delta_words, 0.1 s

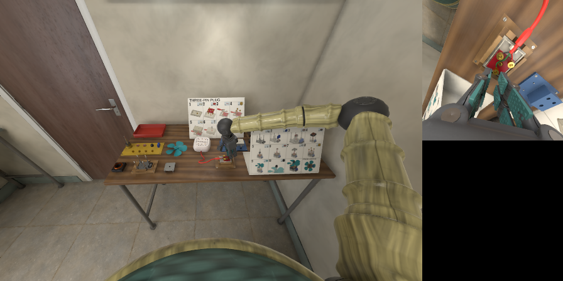R 127 634 600, 24 97 10, -39 0 92, 17. Camera 708, 0 66 75, 100 0 0

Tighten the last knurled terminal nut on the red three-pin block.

R left 5 up 1 away 6 ccw 27
